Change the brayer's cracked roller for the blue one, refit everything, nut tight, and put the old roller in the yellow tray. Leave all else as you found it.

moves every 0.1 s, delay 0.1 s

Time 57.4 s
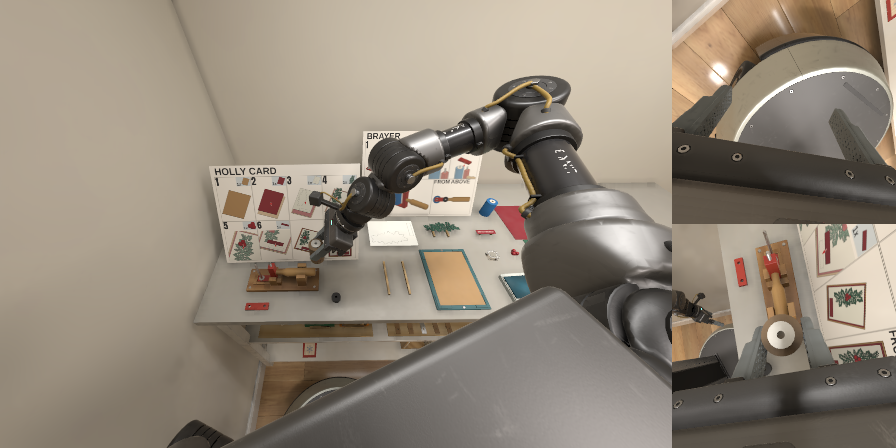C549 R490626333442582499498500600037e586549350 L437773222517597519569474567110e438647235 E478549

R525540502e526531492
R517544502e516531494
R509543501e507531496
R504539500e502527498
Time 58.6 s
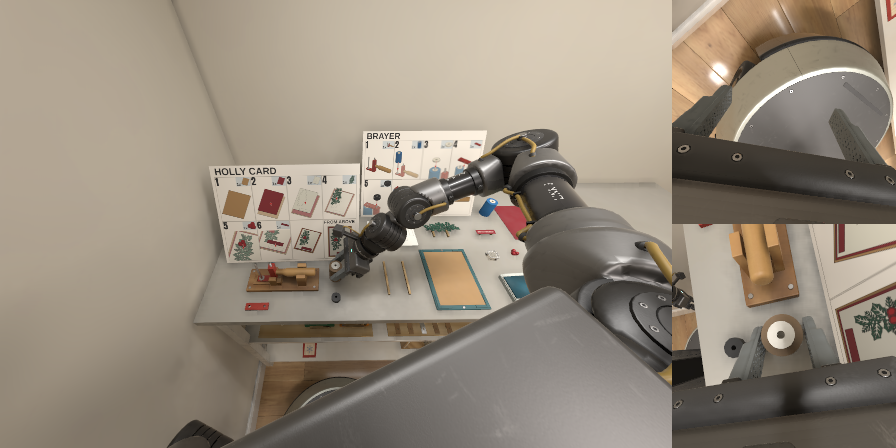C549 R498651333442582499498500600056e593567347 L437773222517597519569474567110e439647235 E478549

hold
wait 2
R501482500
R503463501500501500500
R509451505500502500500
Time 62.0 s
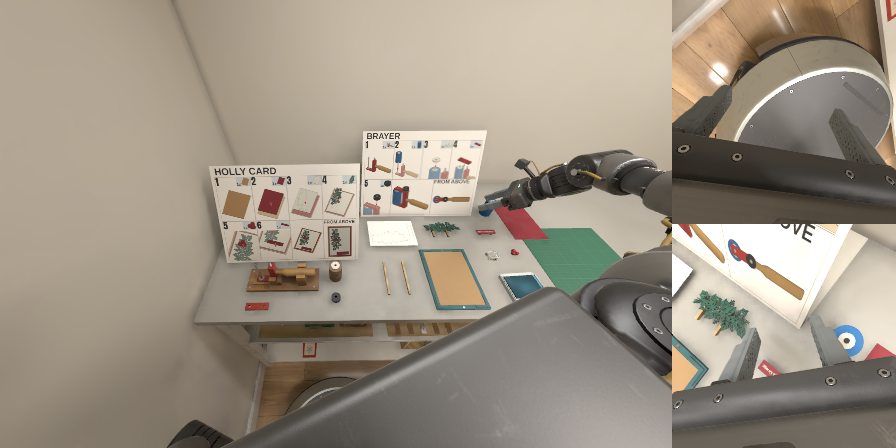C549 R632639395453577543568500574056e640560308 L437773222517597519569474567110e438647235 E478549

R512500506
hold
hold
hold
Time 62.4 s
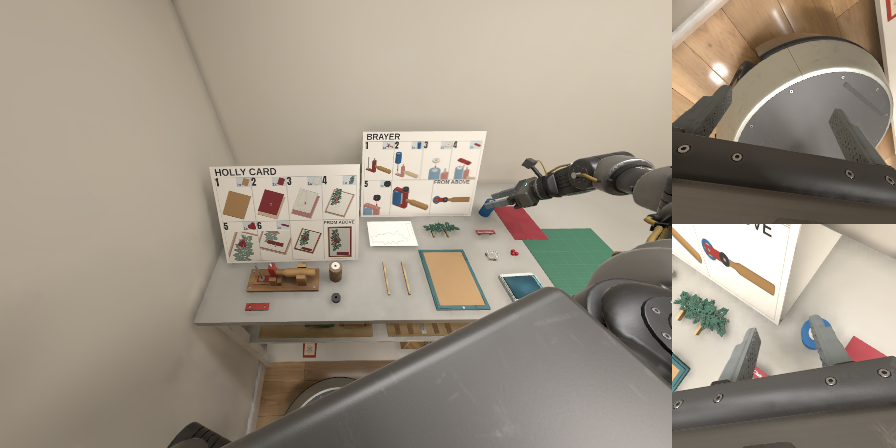C549 R635640396454577544569500572056e639560310 L437774222517597520569474567110e438648235 E478549

hold
R506497504
R513495508500501500500
R519499512
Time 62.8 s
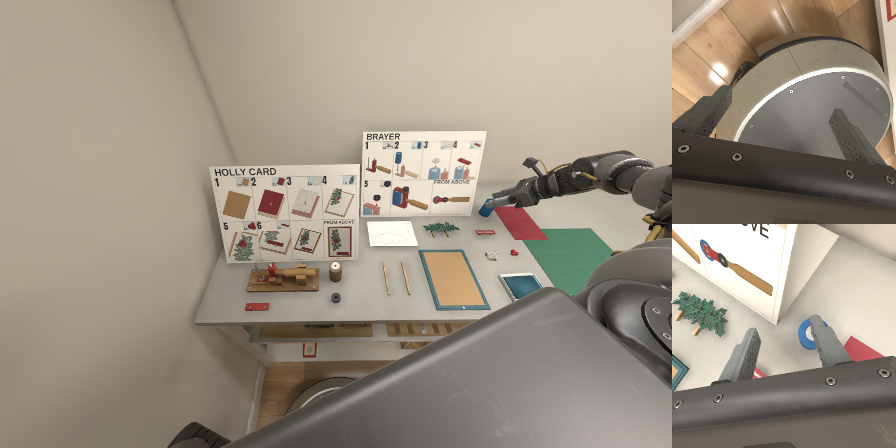C549 R638639398454577544569499572056e638560312 L437774222517597520569474567110e438647235 E478549

R520504513
R514505509
R506502504500500500500
hold
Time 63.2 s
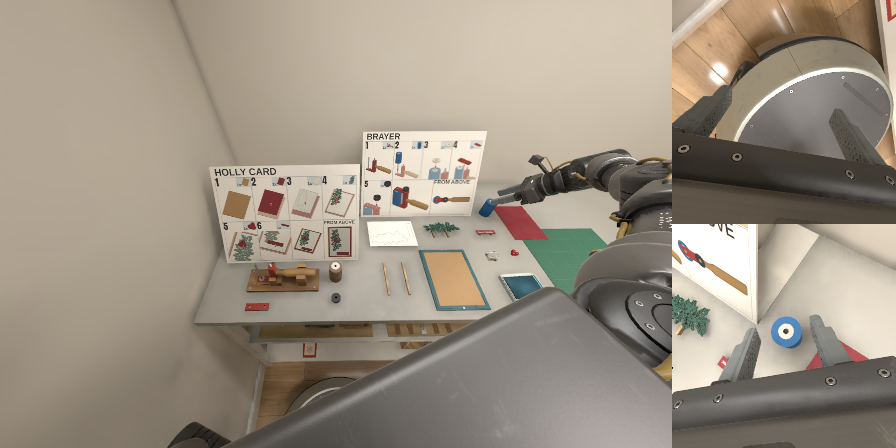C549 R643640401454577544569500572056e633564318 L437774222517597519569474567110e438647234 E478549

hold
hold
R498509501
R497518502
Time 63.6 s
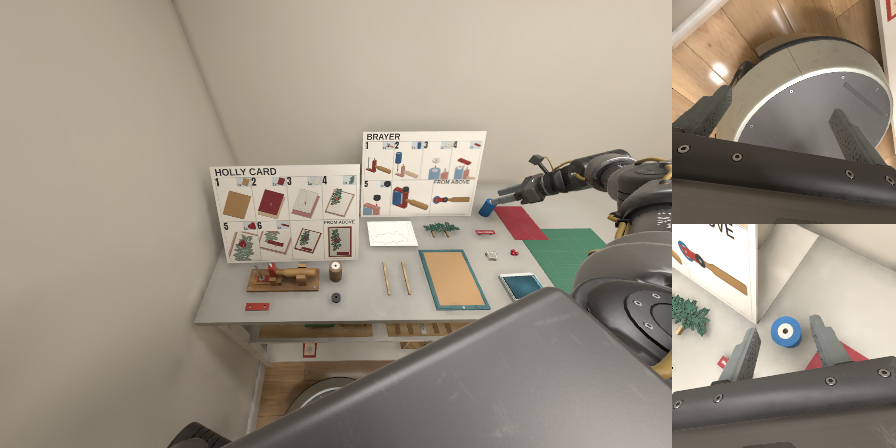C549 R643641402454577544570500572056e633564318 L437774222517597519569474567110e438647235 E478549

R496524503
R496522503
R496518503
R498512502
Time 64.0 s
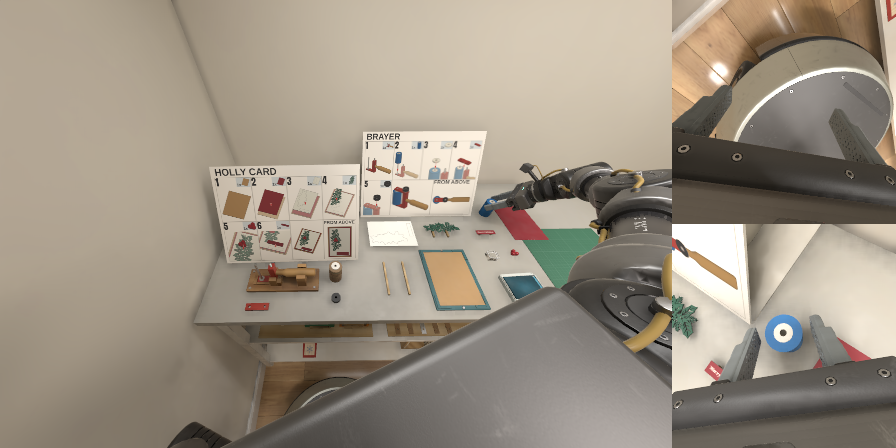C549 R642650403454577544569500572056e629572321 L437774222517597519569474567110e438647234 E478549

R499506501
R500502500
hold
R500500500500500500476
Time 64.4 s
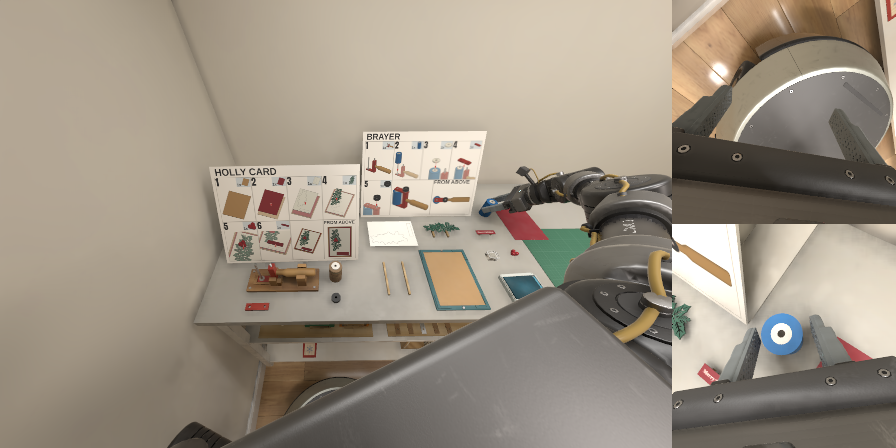C549 R642651403454577544569500572056e629573321 L437774222517597519569474567110e438647235 E478549

hold
hold
hold
hold
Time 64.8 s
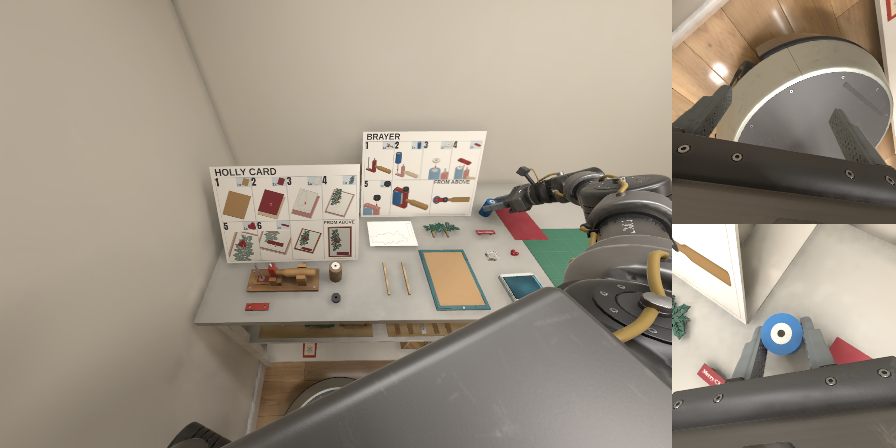C549 R642651403454577544569500572037e628574321 L437774222517597519569474567110e438647234 E478549

hold
R500499499500500500493
R500499499500500500504
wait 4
R499481500
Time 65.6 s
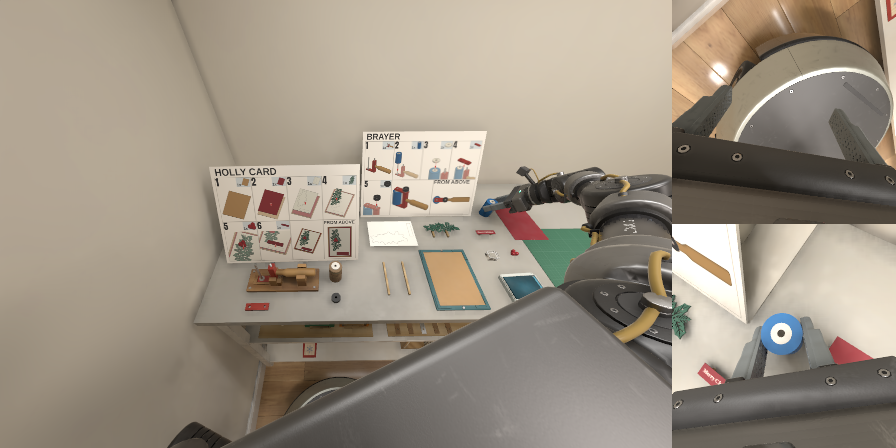C549 R642651403454577544569500572037e629573321 L437774222517597519569474567110e438647234 E478549

R497463500
R492451495500499500500
R483451491500497500500
R472456486499495500500
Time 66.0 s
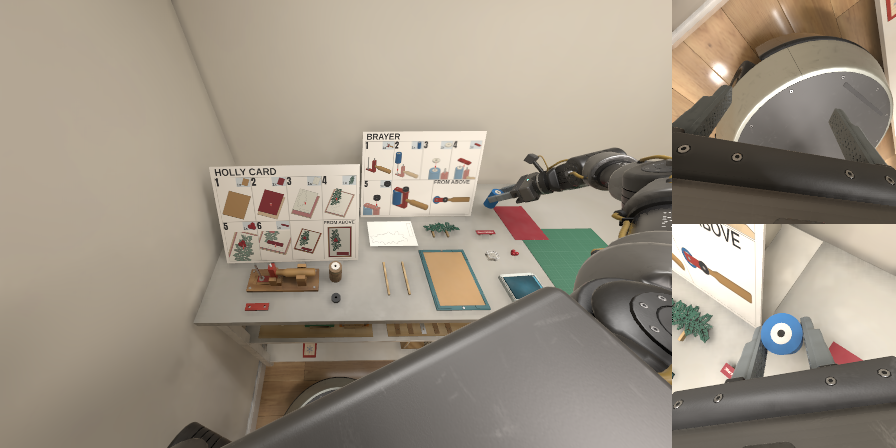C549 R639635402454577544569499573037e635559316 L437774222517597520569474567110e438648235 E478549

R462464482499494500500
R454475478499493501500
R450484476500492501500
R448491475500492500500
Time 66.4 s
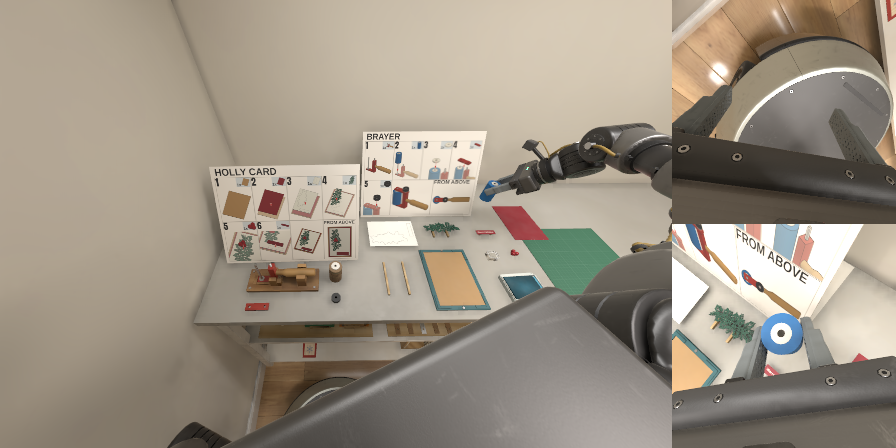C549 R622624394450577540562500578037e642556304 L437774222517597519569474567110e438647235 E478549

R447495475500492500500
R447497475500492501500
R447498475499492501500
R447498476500492501500
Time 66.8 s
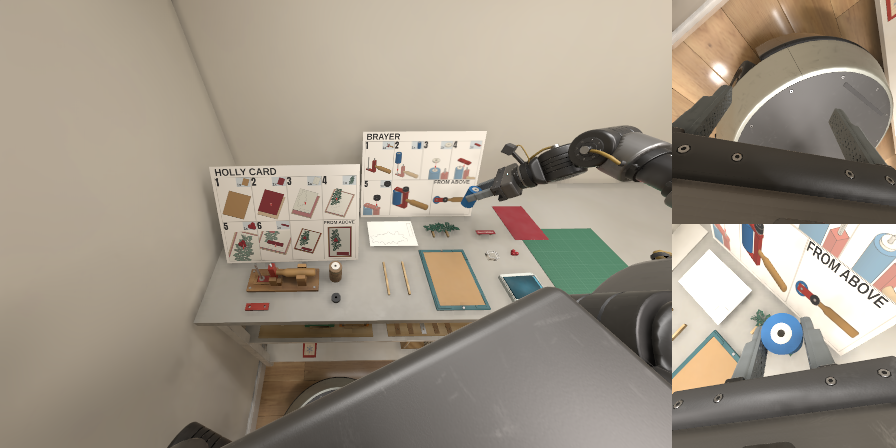C549 R601623383446577534553500585037e646558298 L437774222517597519569474567110e438647235 E478549

R447498476500492500500
R447497475500492500500
R447497475500492501500
R447498475500492501500
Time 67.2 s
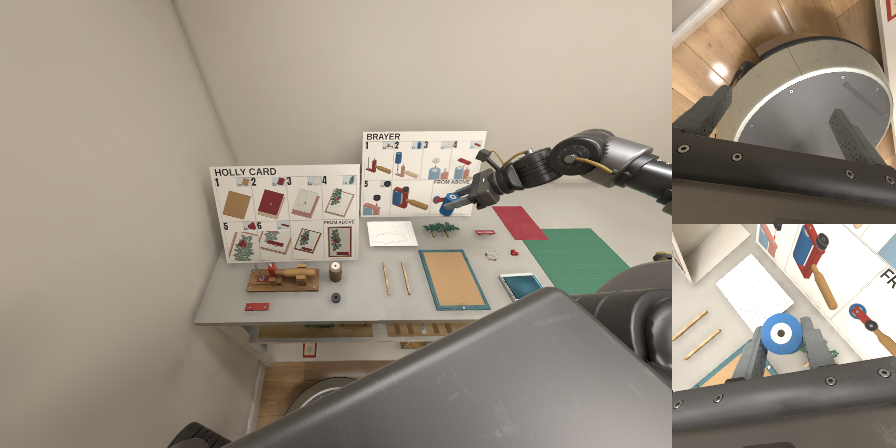C549 R580622373443577528544499590037e646558298 L437774222517597519569474567110e438647235 E478549

R448498475499492501500
R448497475499492500500
R448497475500493500500
R448497475500493500500
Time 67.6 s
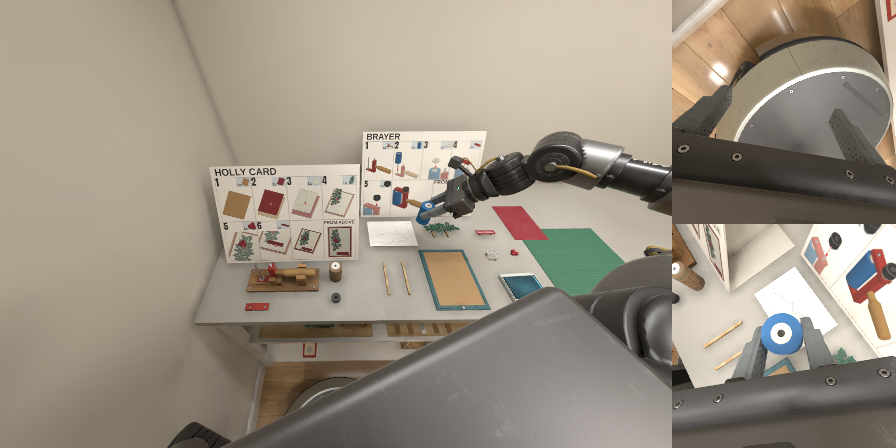C549 R558621363441577522534500594037e643556304 L437774222517597519569474567110e438647234 E478549

R448498475500492501500
R448498476500492501500e481490530 Le500500501
R448498476500492500500e476488534
R448497477500493500500e470488537
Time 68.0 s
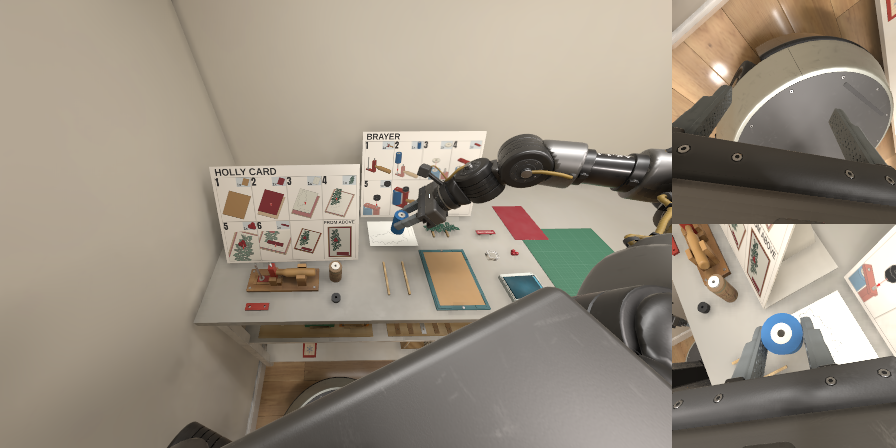C549 R537620353438577515524500597037e635552316 L437773222517597519569474567110e438647235 E478549

R447497478500494500500e466489539
R447497481500494501500e461489539
R446497483500494500500
R445497486500495500500
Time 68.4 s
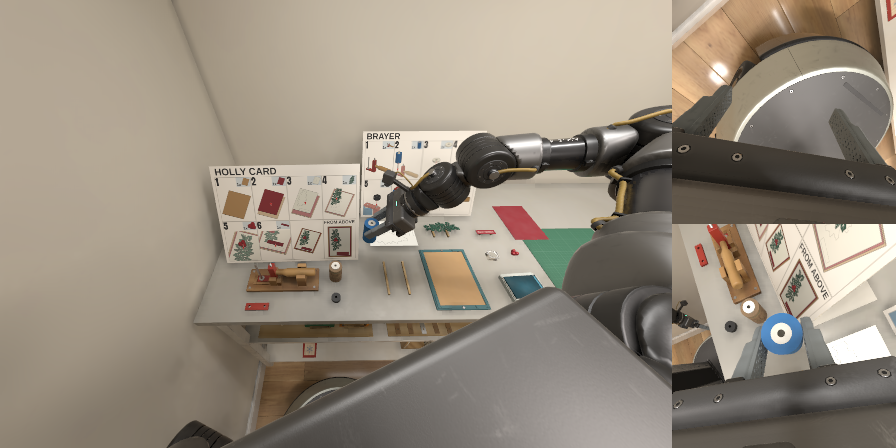C549 R516619346437577510516500599037e619547332 L437773222517597519569474567110e438647235 E478549

R444497487500496500500
R444497488500496501500e444491532
R444496488500496501500e441489528
R445496488500496500500
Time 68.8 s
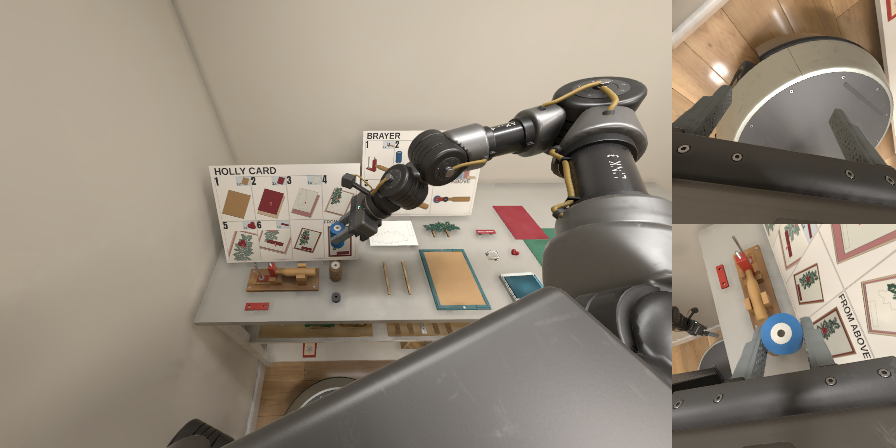C549 R493618340437577506510500600037e596543346 L437773222517597520569474567110e439647236 E478549

R445496488500497500500
R445497488500497500500
R445497488500496501500
R446497489500496501500e443495506
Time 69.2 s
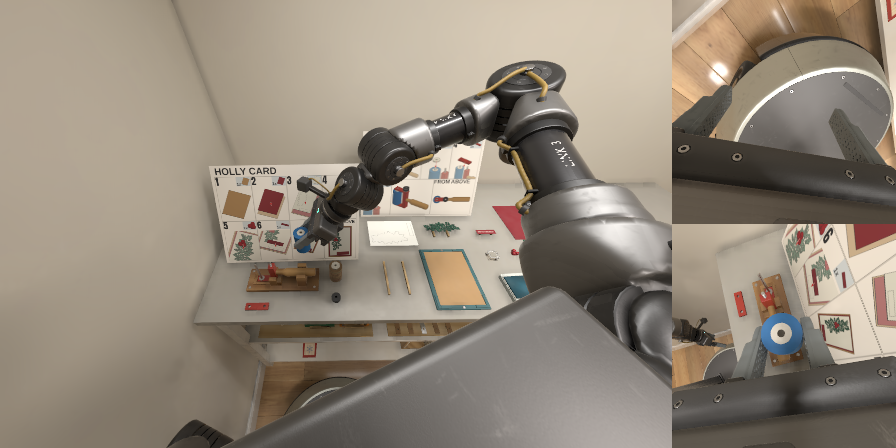C549 R471617336437577503505500600037e571541352 L437773222517597519569474567110e439647235 E478549

R446497489500496500500
R446499489501496500500
R448504488500497500500
R461517491500498501500
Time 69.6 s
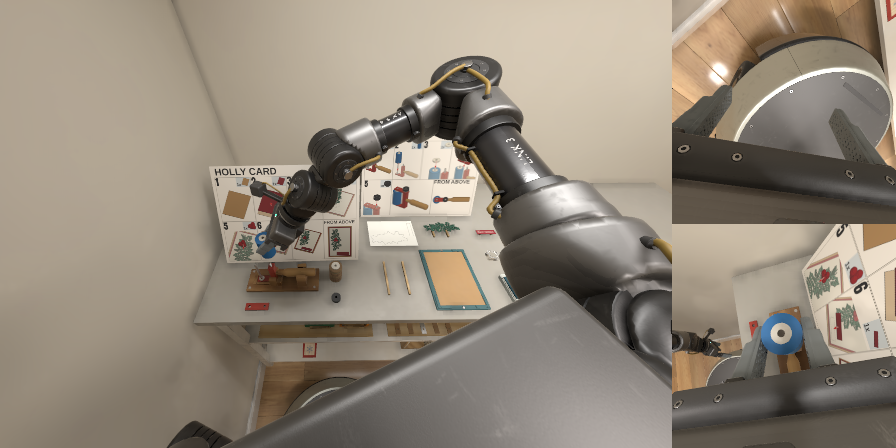C549 R449617331437578499499500600037e548541353 L438774222517597519569474567110e439647235 E478549

R477528495
R492525499
R499513501
R501503501500500500500
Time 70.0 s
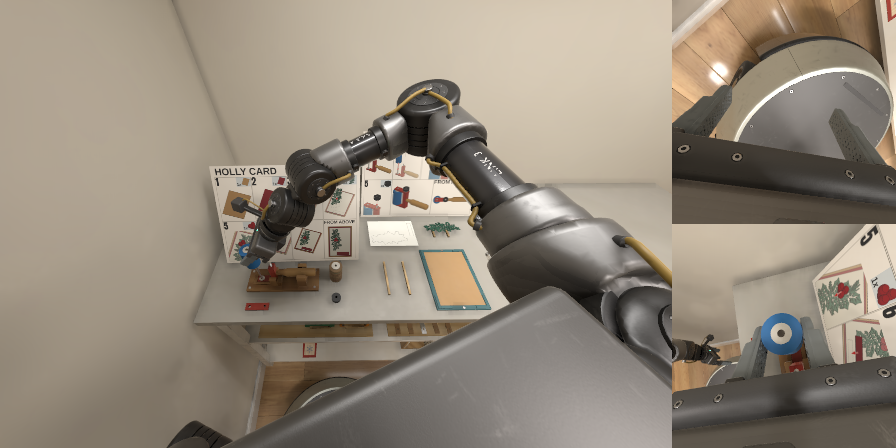C549 R443626329436577499499500600037e541549352 L437773222517597519569474567110e438647235 E478549

R501501499
hold
hold
hold
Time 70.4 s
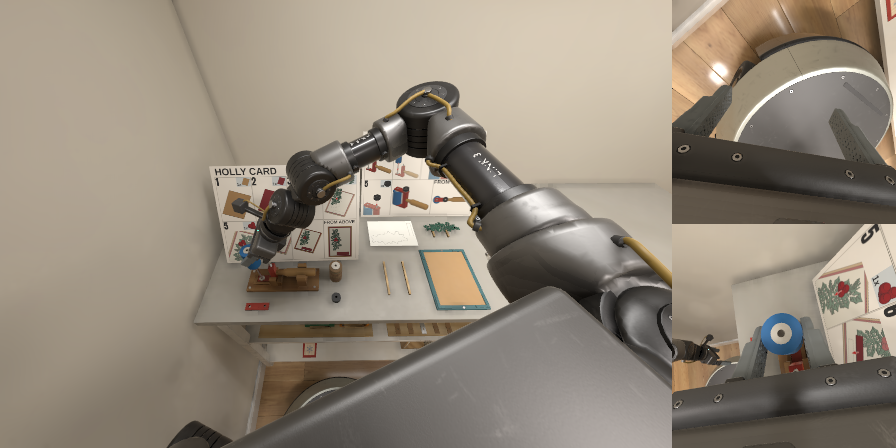C549 R443626330436577499498500600037e541549352 L437773222517597519569474567110e438647235 E478549

hold
R501500500
R500501501
R500504501e500500500
R500505500
R501505500
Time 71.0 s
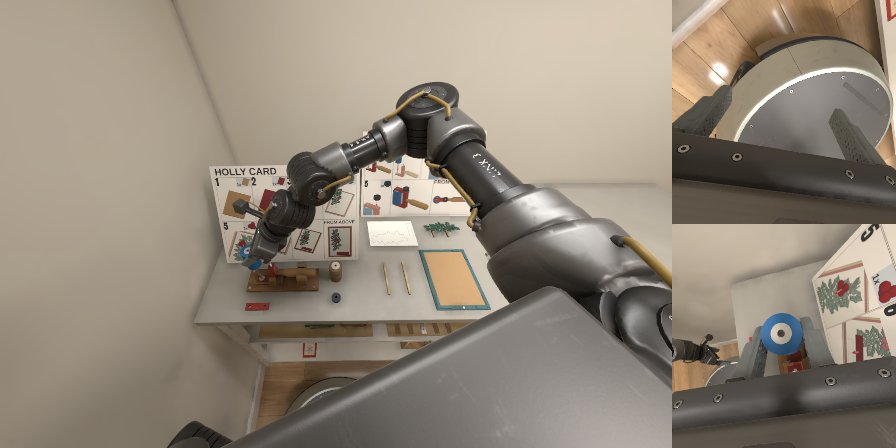C549 R443628330436577499498500600037e541550352 L437774222517597519569474567110e438647235 E478549

R500505499
R500505500
R500504500
hold
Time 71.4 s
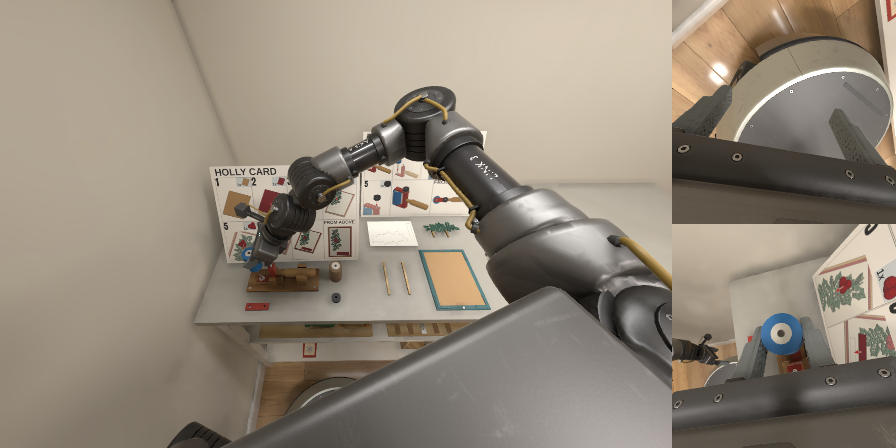C549 R443630330436577499498500600037e541551352 L437774222517597519569474567110e438647235 E478549

hold
hold
R500509500
R500519500
R500526500
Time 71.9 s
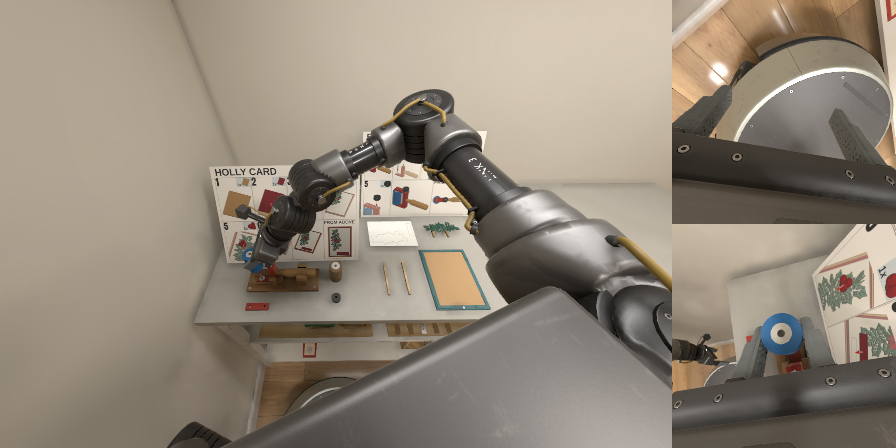C549 R443634330436577499498500600037e540555353 L437774222517597520569474567110e438647235 E478549

R500525500
R501524500
R501523499
R500517500
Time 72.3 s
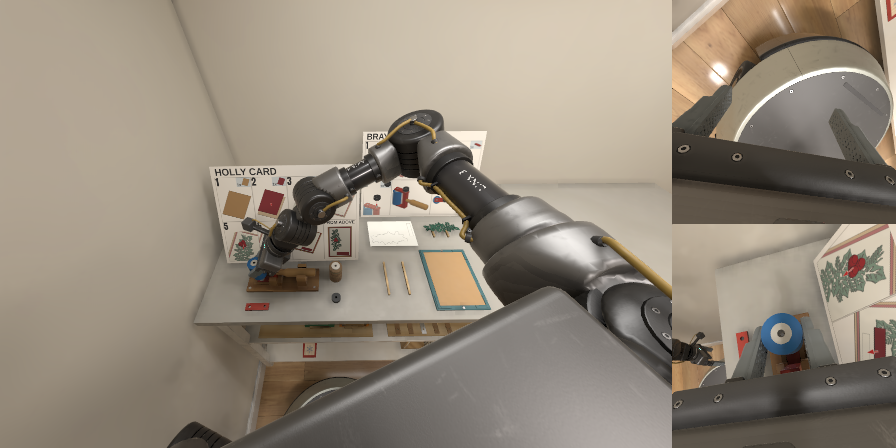C549 R443644330436577499498500600037e540563352 L437774222517597519569474567110e438647235 E478549

R500511500
R500505500
R500503500500500500519
R500500500
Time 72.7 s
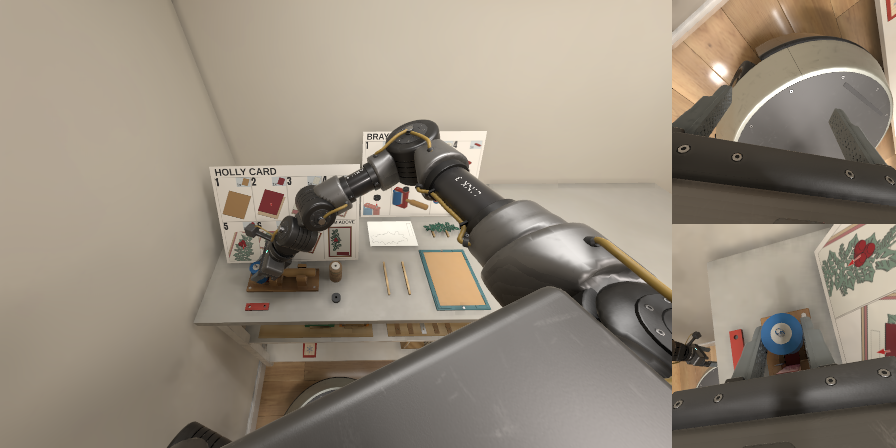C549 R443647330436577499498500600037e540565352 L437774222517597519569474567110e438647235 E478549

hold
hold
R500500500
hold
hold
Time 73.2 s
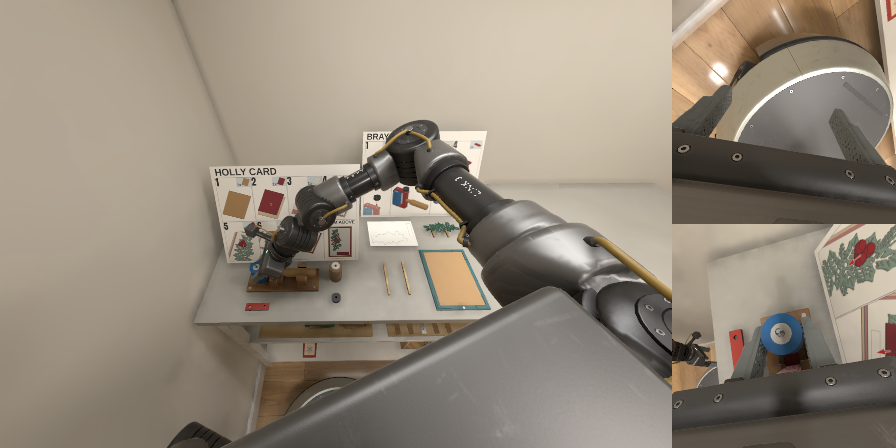C549 R443647330436577499498500600053e540565352 L437774222517597519569474567110e438647235 E478549

hold
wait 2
R508487500500500497500e501482502
R518476501501500494500e503466503
R533478502501500489500
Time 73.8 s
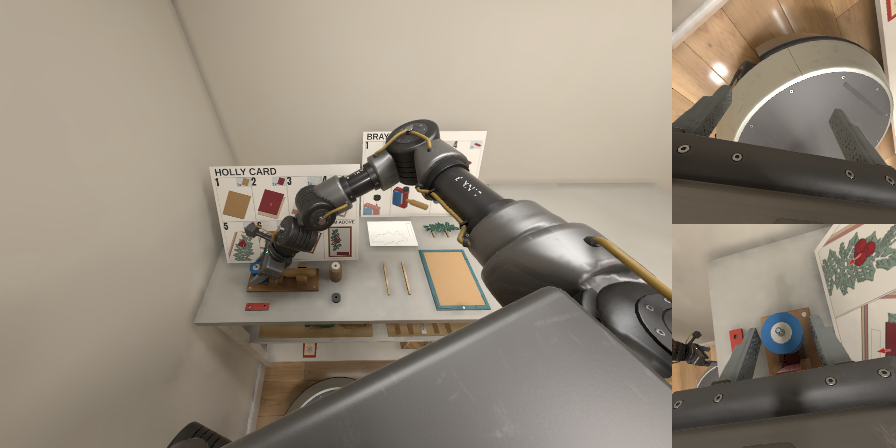C549 R445643330438579499498500600056e541559352 L437773222517597519569474567110e439647235 E478549

R546491502500499484500
R553498503500500481500
R554500503500500480500
R555500503500500480500
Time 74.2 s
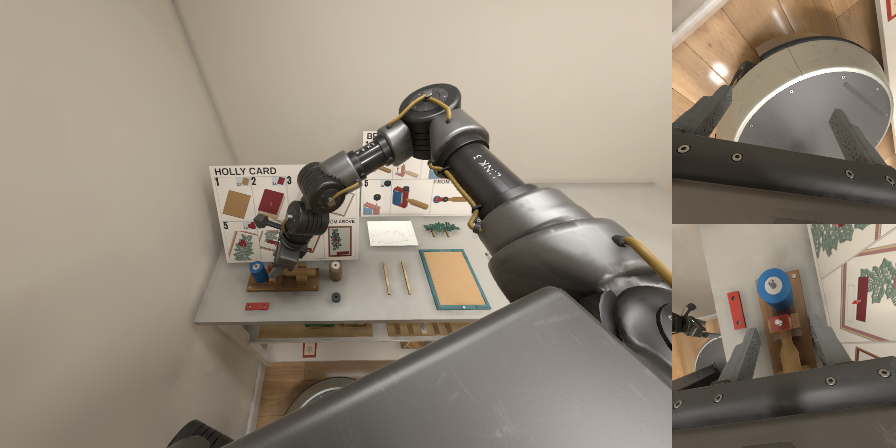C549 R463639331456590500498500600056e544546353 L437773222517597519569474567110e438647235 E478549

R554500503500500480500e503473497
R555499503500500480500e501475496
R555499503500500480478e503478497
R553499503500500481500e502483497
